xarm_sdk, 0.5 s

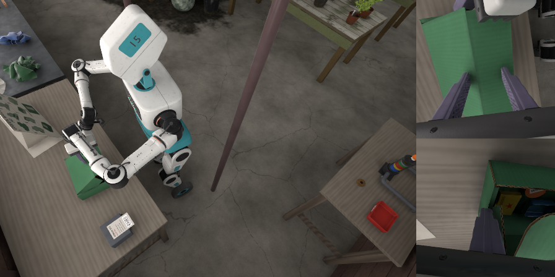R 485 -85 94, 50 17 -85, -6 98 17, 0. L 445 46 177, 3 0 -100, -100 -2 -3, 59. Base. Camera 278 771 1329, -34 -39 -85, -85 52 10
right.set_servo_cartesian([485.4, -84.7, 94.0, 169.0, 30.1, 177.9])
right.set_gripper_position(0)
left.set_servo_cartesian([445.3, 45.6, 176.5, -178.1, 0.0, -88.8])
left.set_gripper_position(389)
base.move(0.0, 0.0, 0.0)

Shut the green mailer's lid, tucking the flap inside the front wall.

right.set_servo_cartesian([484.1, -84.6, 81.0, 169.2, 29.5, 178.0])
left.set_servo_cartesian([469.0, 45.8, 146.9, -166.3, -0.1, -89.1])
left.set_gripper_position(388)
base.move(0.0, 0.1, 0.0)
